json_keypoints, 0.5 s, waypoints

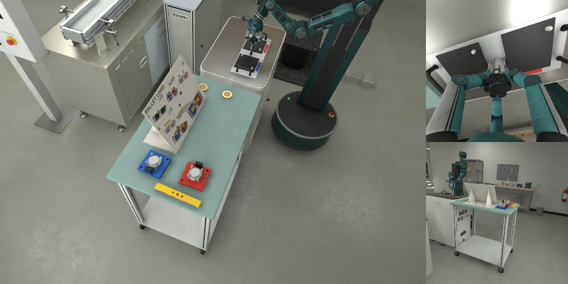R 289 -512 974, -2 4 -100, -76 64 4, 16, tips 0 -17 151, 14 8 150, -14 8 150. Base. Camera 1802 -103 2128, -51 -21 -83, -45 89 5
{"arm": {"points": [291.1, -516.7, 1093.8, 302.4, -523.3, 973.1, 274.9, -500.1, 974.7], "thumb": [0.0, -16.6, 150.6], "index": [13.9, 8.0, 149.9], "middle": [-14.1, 8.1, 150.5]}, "base": [0.0, 0.0, 0.000]}

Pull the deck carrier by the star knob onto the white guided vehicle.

{"arm": {"points": [290.9, -516.1, 1100.2, 296.3, -517.1, 979.8, 280.3, -503.6, 980.8], "thumb": [0.0, 4.8, 138.7], "index": [-8.9, -5.9, 133.9], "middle": [10.6, -5.7, 133.1]}}
